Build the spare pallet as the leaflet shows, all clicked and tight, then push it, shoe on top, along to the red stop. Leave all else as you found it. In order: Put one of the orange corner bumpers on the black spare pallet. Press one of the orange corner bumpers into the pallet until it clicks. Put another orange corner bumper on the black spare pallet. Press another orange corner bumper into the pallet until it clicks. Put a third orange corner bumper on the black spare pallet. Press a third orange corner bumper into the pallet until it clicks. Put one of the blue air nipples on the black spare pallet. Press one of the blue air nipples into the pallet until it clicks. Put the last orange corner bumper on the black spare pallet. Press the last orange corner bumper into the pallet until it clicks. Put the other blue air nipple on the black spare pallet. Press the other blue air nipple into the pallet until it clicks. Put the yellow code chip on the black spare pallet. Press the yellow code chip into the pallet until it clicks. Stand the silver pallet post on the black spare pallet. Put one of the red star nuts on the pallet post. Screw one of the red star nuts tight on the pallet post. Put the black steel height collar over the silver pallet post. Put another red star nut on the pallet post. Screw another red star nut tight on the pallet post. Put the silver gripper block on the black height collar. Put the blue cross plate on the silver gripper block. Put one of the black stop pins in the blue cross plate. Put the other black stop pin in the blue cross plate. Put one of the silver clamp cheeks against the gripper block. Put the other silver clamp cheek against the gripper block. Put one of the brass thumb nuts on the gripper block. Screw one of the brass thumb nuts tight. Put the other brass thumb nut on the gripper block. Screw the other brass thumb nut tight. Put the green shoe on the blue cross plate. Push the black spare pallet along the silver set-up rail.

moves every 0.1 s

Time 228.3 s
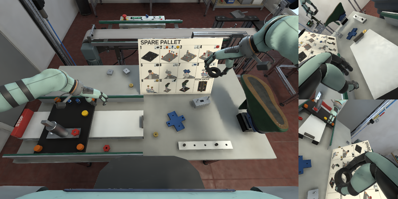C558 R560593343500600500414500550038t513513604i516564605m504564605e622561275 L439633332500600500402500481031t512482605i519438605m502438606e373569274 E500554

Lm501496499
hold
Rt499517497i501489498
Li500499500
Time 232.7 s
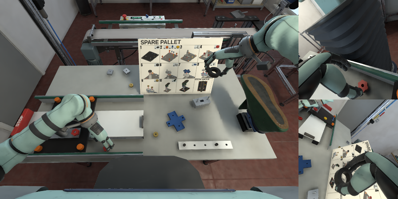C558 R560593343500600500414500550038t514513604i518563605m504564605e622562275 L448645288490598481413501550051t513492604i520429605m505429605e386602256 E500554

L500520499t500498500e509511494
L500510499t501500500i500501500m500501500
Rt499517497 Lt501486498i500508499m500508499
Lt500499500i500502500m500502500
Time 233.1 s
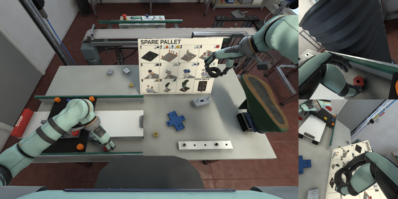C558 R560593343500600500414500550038t513513604i518563605m504564605e622561275 L448651288490598482413500550042t513487604i520433605m505433605e388605254 E500554

L500499499500500500500t500492499i500504499m500504499
Lt499506500i500498500m500498500
L499500499
L498508499t500505501
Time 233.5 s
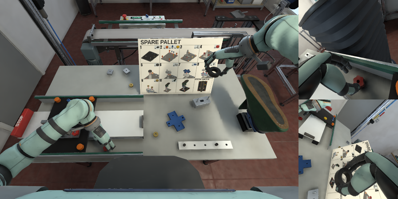C558 R560593343500600500414500550038t512513604i518563605m504564605e622561275 L448651288490598482414500550038t513485604i520434605m505435605e388605254 E500554

L498516498m500499501
L499517498
L499514499
L500508499
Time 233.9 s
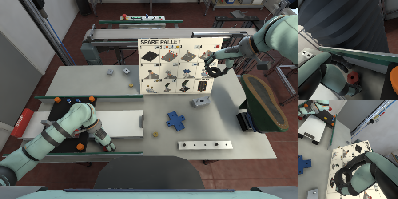C558 R560593343500600500414500550038t512513604i518563605m504564605e622561275 L447659288490598481413500550042t513488605i520434605m505433605e391608252 E500554

hold
Rt502517497m500494499
Lt500496500i500502501m500503500
Lt500494500i500505501m500505500
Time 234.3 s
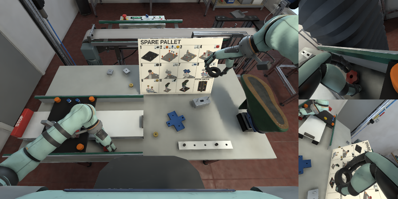C558 R560593343500600500414500550038t513513604i518563605m503564605e622561275 L447660288490598482413500550041t513487605i520434605m505434605e391608252 E500554

Li500505500m500505500
Lt500494500i500506500m500505500
Lt500495500i500507500m500505500
Lt500495500i500506500m500505500
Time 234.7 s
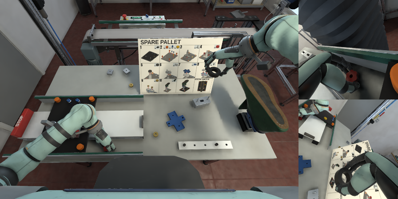C558 R560593343500600500414500550038t513513604i518563605m503564605e622561275 L447660288490598482413500550028t513481605i520441606m505440606e391608252 E500554

Lt500499500i500501500m500506500
Lt500494498i500503499m500502499
Lt501488497i499505498m500503498
Lt501483495i499508498m500505497
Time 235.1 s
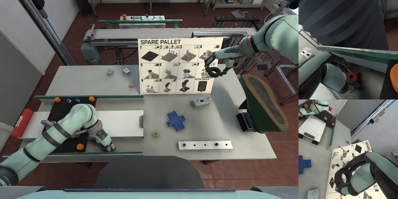C558 R560593343500600500414500550038t513513604i518563605m503564605e622561275 L447660288490598482413500550026t513481605i520442606m505442606e391608252 E500554

Lt501485496
Lm500507498
hold
hold
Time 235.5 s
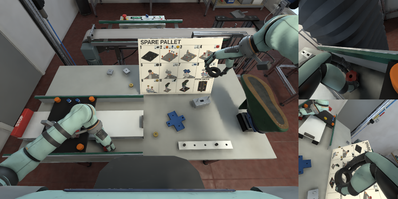C558 R560593343500600500414500550038t513513604i518563605m503564605e622561275 L447660288490598482413500550025t513479604i520442606m505441605e391608252 E500554

L499489499
L499479499
L500474500e492491506
L500472500
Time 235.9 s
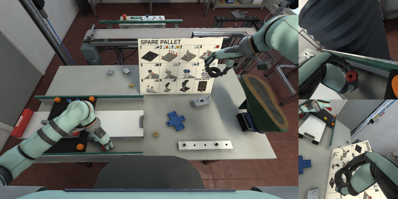C558 R560593343500600500414500550038t513513604i518563605m503564605e622561275 L447654288489598482413500550025t513479604i520442606m505441605e388605254 E500554

L500471499
L499471499
L498471503500497500500
L496472508500493500500
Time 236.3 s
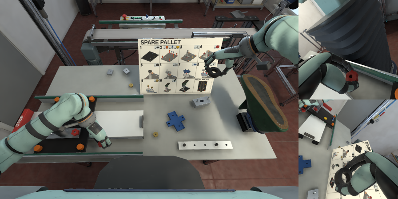C558 R560593343500600500414500550038t513513604i518563605m503564605e622562275 L447640289490598482413499548025t513479604i520442606m505441605e383599258 E500554

L492476517499484499500e492490501
L489482526499476499500e494494496
L487488529500473500500e495496495
L487492528500473500500e496499493
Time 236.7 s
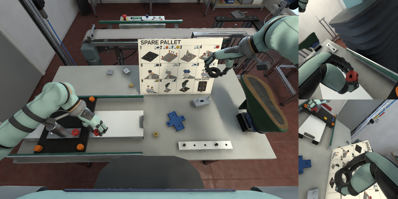C558 R560593343500600500414500550038t513513604i518563605m503564605e622562275 L443632299496598479402500518025t513479604i520442606m505441605e380595257 E500554

L488494526500473500500e498501492
L488495526501472501500e499502492
L488496528501472501500e501503493
L487498529501473500500
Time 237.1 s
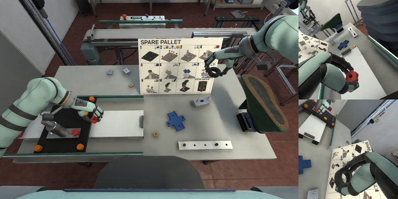C558 R560593343500600500414500550038t513513604i518563605m503564605e622562275 L438629312505598479403500476025t513479604i520442606m505442605e379595254 E500554

L488503528501477500500
L489507524501482500500
L494505514501490500500
hold
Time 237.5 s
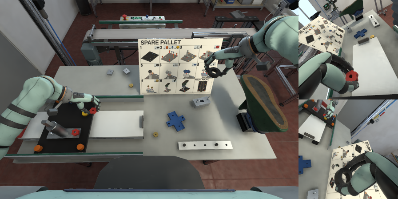C558 R560594344500600500414500550038t513513604i518563605m503564605e622562275 L434631322511598481412500452025t513479604i520442606m505442605e381597254 E500554

hold
hold
hold
L499498499
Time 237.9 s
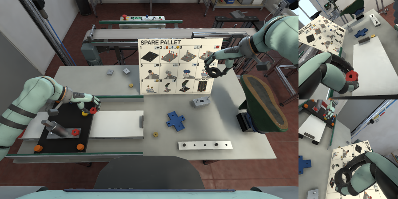C558 R560594343500600500414500550038t513513604i518563605m503564605e622562275 L434632322511598482413500451025t513479604i520442606m505442605e381597254 E500554

R500492499e500491500 L500493499e491482504
R500483498e500479499 L500485499e484462507
R499477498e500473499 L499477499e485453507
R499474498e499472500 L499474498e488454506
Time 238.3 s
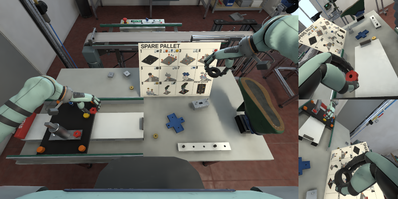C557 R560593345500600500413500550038t513513604i518563605m503564605e622559276 L434631324510598482413500451025t513479604i520442606m505442605e375589257 E500554

R500474499e499473500 L500475499e491458506
R501478500e499477500 L500479499t502487497e494463506
R500486500e498482499 L500486499e497470504
Re499490499 L500494500e499482503
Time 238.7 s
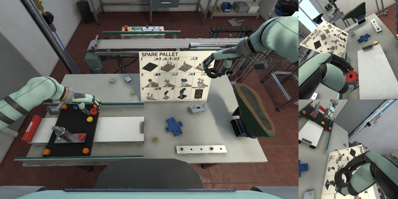C556 R560593348500600500413500550038t513513604i518563605m503564605e622558278 L434632326510598482413500451025t513479604i520442606m505442605e372581262 E500554

hold
hold
hold
hold
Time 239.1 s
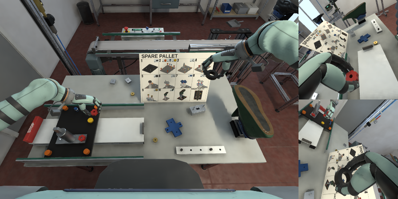C556 R560594348500600500414500550038t513513604i518563605m503564605e622558278 L434633327510598482413500451025t514479604i520442606m505442605e372581263 E500554

B500501500
B500506500
B500516500
R497497499 B499528501
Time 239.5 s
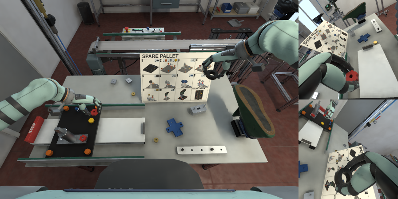C556 R559595348499600500414500550038t513513604i518563605m503564605e619558278 L433632327510598482413500451025t514479604i520442606m505442605e369581263 E500554

B498538501
B498547501
B499555502
B499560502
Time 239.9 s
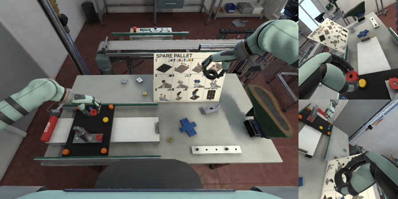C556 R559594348500600500413500550038t513513604i518563605m503564605e621558279 L433633327510598482413500451025t514479604i520442606m505442605e371581263 E500554

B498563502
B498564502
B498562501
B498559501
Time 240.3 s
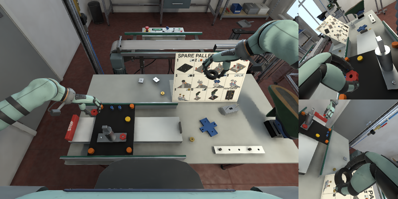C556 R560594348500600500414500550038t513513604i518563605m503564605e622558278 L434633327510598482413500451025t514479604i520442606m505442605e372581263 E500554

B498553502
B499545501
B499536501
L505497499 B499526501
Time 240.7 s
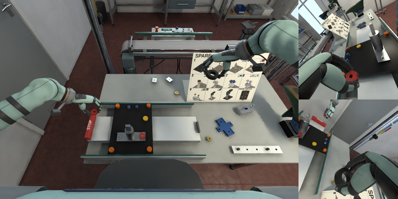C556 R561594348501600500414501550038t513513604i518563605m503564605e624558278 L435633327511598482413501451025t514479604i520442606m505442605e374581263 E500554

B500514500
hold
hold
hold
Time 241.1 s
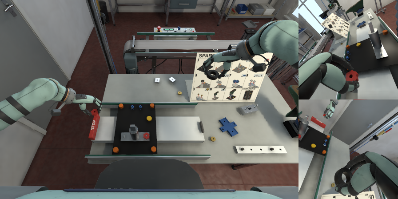C556 R561594348500600500414500550038t513513604i518563605m503564605e622558278 L435632327510598482413500451025t514479604i520442606m505442605e373581263 E500554

hold
hold
L509502491500495500500
L522506483500488500500
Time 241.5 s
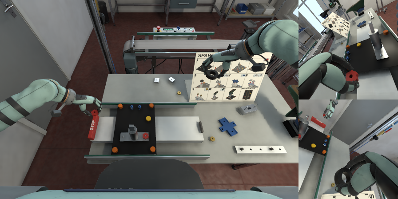C556 R560594348500600500413500550038t513513604i518563605m503564605e622558278 L436633325511598482414500448025t514479604i520442606m505442605e372581262 E500554

L530509479500482500500
L535510477500477500500e506521483
L535511476500474500500e513532479
L532512478501474500500e521540475
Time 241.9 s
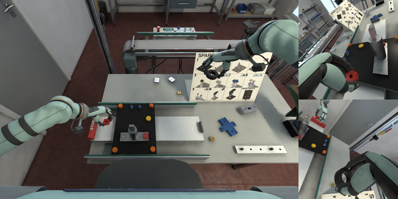C556 R560594348500600500414500550038t513513604i518563605m503564605e621558278 L450638316516598486436499423025t514479604i520442606m505442605e374590255 E500554

L530516479501474500500e531547470
L529520480501474499500
L523522484501480500500
L515521489500486501500t500486497
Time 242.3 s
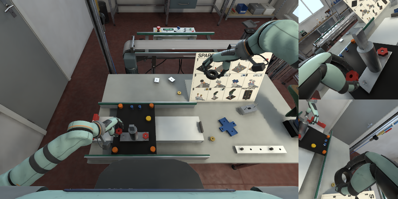C556 R560594348500600500414500550038t513513604i518563605m503564605e622558279 L462646309521598493465501406025t514479604i520442606m505442605e390609241 E500554

L507514494
L501505497500498500500
L499500499
hold
